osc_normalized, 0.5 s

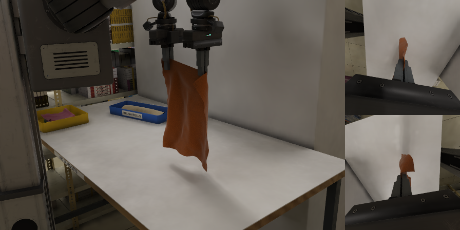R 417 -20 343, -1 4 -100, -95 -31 0, 2. L 364 142 342, 0 -3 -100, 95 31 0, 2. Base. Camera 22 -938 514, 29 91 -29, 95 -32 -4

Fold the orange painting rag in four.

[0.000, 0.000, 0.000, 0.000, 0.000, 0.000, 1.00, 0.000, 0.000, 0.000, 0.000, 0.000, 0.000, 1.00, 0.000, 0.000, 0.000]
